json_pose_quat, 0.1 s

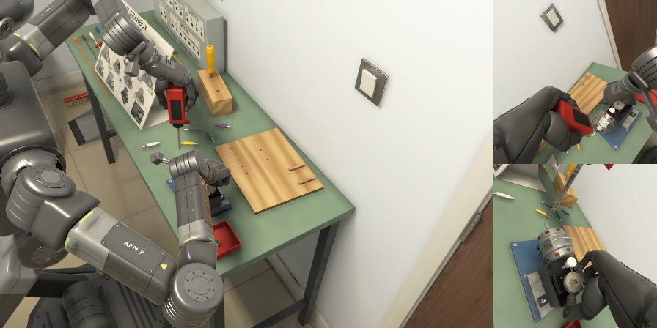R 403 -138 76, 2 -3 -100, 82 57 0, 28, tips 16 17 107, 17 76 108, 6 44 64, -10 42 57, -22 42 52. L 381 -19 295, -2 -2 -100, -94 35 1, 35, tips 5 -20 123, 22 -69 125, 5 -71 126, -13 -71 122, -27 -67 109. Base. Camera 77 -841 992, 37 59 -72, 86 -51 3
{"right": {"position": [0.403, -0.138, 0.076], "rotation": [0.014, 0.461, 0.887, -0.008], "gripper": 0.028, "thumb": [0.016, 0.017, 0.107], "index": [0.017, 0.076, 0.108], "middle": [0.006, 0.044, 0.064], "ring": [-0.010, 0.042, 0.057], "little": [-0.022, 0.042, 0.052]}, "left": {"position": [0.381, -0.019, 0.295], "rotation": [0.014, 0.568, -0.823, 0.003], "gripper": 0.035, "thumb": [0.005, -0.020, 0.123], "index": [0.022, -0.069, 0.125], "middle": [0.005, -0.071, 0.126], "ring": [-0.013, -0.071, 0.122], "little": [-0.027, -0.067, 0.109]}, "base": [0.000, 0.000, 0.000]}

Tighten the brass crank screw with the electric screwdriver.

{"right": {"position": [0.403, -0.139, 0.081], "rotation": [-0.022, 0.461, 0.887, 0.010], "gripper": 0.029, "thumb": [0.015, 0.016, 0.107], "index": [0.016, 0.078, 0.107], "middle": [0.006, 0.042, 0.072], "ring": [-0.010, 0.040, 0.063], "little": [-0.022, 0.041, 0.055]}, "left": {"position": [0.386, -0.059, 0.298], "rotation": [0.018, 0.546, -0.837, 0.007], "gripper": 0.020, "thumb": [0.014, -0.058, 0.110], "index": [0.020, -0.048, 0.118], "middle": [0.006, -0.060, 0.122], "ring": [-0.012, -0.066, 0.121]}}
